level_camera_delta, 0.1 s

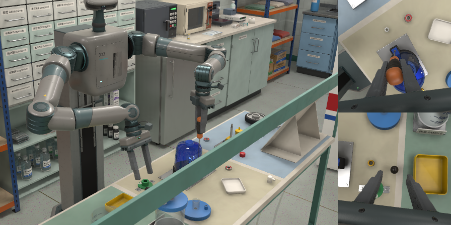R -75 916 1560, 25 94 -23, -68 0 -74, 58. L 165 820 1806, 0 100 0, 48 1 -88, 29. Base. Camera 1020, 1 38 92, 100 -3 0

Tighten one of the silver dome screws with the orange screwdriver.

R500500500 L499508500500482500490 B500500500
